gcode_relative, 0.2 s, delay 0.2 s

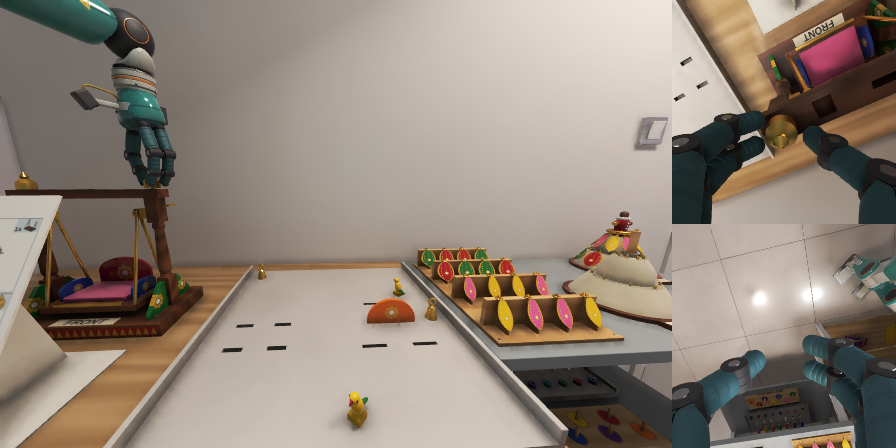R 363 -407 328, 1 1 -100, -65 76 0, 29, tips 0 -24 145, 12 23 146, -12 23 147. L 224 628 289, 0 0 -100, -34 94 0, 30, tips 0 24 145, 12 -23 146, -12 -23 147. Base. Head 46 11. Camera 173 67 286, 68 70 -20, 72 -70 0

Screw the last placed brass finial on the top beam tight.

T1 G91 G1 X0.0 Y0.0 Z0.0 A0.0 B0.0 C0.0 S29.8
T2 G91 G1 X0.2 Y0.2 Z-1.0 A0.0 B0.0 C0.6 S16.5
T2 M100 (thumb) 0.0 -2.7 0.0
T2 M100 (index) 0.0 2.9 0.0
T2 M100 (middle) 0.0 3.0 0.0
